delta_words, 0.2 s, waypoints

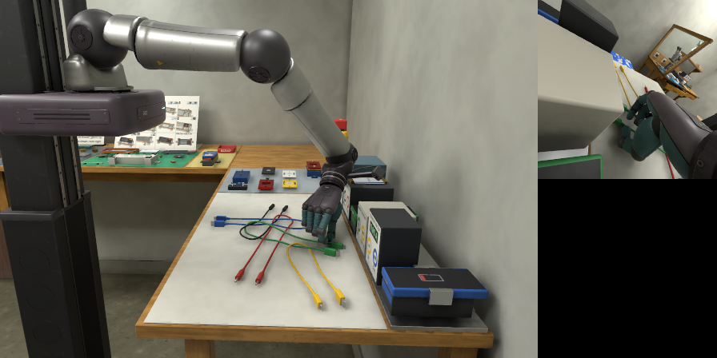R 129 371 780, -7 97 -23, -47 -24 -85, 5, tips 18 33 106, 18 62 108, 6 44 74, -10 40 66, -21 39 60. Base. Camera 377, 0 27 96, 100 0 0

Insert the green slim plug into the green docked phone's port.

R right 1 down 5 near 1 tipaway 0 open 1t500499501i500500500m500500500r500500500l500500500
